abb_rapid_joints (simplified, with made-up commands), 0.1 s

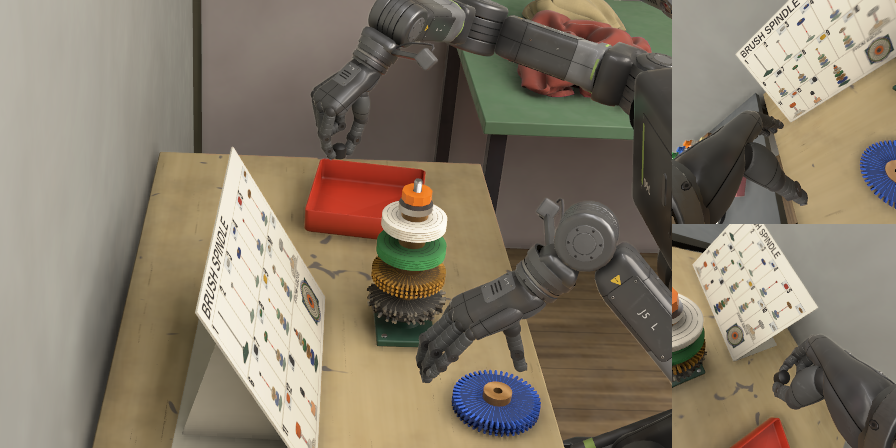R joints 107 34 -76 90 -101 74 -153, 594 -86 221, 0 0 -100, 86 51 0, 7, tips 16 32 124, 15 62 124, 6 45 62, -10 43 56, -22 41 51. L joints 41 69 2 118 69 -96 26, 453 401 185, 0 0 -100, -100 0 0, 96, tips 15 12 123, 21 -106 124, 4 -106 125, -13 -107 122, -28 -104 102. Torso joints 175. Base. Camera 724 1479 1027, -7 -85 -51, -100 5 6
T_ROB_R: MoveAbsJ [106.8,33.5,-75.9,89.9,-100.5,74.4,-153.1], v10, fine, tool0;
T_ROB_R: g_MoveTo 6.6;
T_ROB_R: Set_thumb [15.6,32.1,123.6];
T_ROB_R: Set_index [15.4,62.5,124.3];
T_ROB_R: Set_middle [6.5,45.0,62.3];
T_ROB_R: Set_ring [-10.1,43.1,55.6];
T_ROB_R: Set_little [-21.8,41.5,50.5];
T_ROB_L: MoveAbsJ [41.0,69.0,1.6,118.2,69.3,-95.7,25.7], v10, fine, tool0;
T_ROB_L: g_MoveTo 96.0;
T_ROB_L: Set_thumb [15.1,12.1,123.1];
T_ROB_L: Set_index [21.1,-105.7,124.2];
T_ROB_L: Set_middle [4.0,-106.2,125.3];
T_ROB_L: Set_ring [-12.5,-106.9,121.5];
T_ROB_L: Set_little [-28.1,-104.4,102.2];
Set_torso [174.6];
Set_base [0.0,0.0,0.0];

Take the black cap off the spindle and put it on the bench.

T_ROB_R: MoveAbsJ [104.0,36.5,-77.7,87.9,-104.7,71.9,-151.1], v400, fine, tool0;
T_ROB_R: g_MoveTo 0.0;
T_ROB_R: Set_thumb [16.3,44.4,119.8];
T_ROB_R: Set_index [17.1,51.2,120.6];
T_ROB_R: Set_middle [6.4,45.0,62.3];
T_ROB_R: Set_ring [-10.2,43.3,55.4];
T_ROB_R: Set_little [-21.4,41.5,50.5];
Set_base [-0.1,-0.1,0.0];
